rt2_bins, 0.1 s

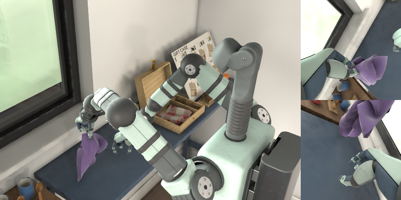R 529 -8 92, 1 1 -100, 79 61 1, 22, tips 13 15 104, 13 63 105, 5 37 62, -8 34 56. L 576 129 241, -11 3 -99, -96 24 12, 0, tips 12 -32 106, 15 -43 106, 5 -38 53, -9 -36 47. Base. Camera -266 903 1119, 49 -69 -54, -80 -60 2

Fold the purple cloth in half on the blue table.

0 128 128 128 128 128 128 184 128 128 128 128 128 128 128 128 128 128 128 128 129 128 128 128 128 128 255 128 128 128 128 128 128 128 128 128 128 128 128 128 128 128
